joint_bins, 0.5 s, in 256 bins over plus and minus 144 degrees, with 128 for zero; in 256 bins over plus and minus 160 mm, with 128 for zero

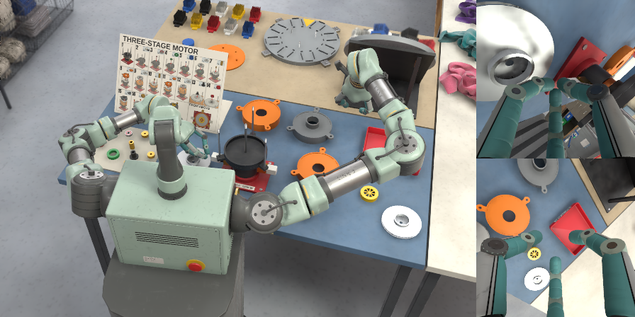R joints 128 65 -112 95 -118 98 -106, 542 -450 1110, 40 -6 -91, 20 -97 15, 42, tips 0 -29 146, 25 15 147, -25 14 147. L joints 62 32 -69 90 -104 79 -14, 501 29 856, -11 -66 -74, 80 -50 33, 5, tips 0 11 147, 9 -5 146, -9 -5 146. Torso joints 341. Base. Camera -742 -261 2211, 67 9 -74, 13 -99 0

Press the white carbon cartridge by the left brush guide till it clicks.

128 128 128 128 128 128 128 39 128 137 128 120 123 128 136 124 128 128 127 128 129 127 128 129 9 128 128 128 128 128 128 128 128 128 128 128 128 128
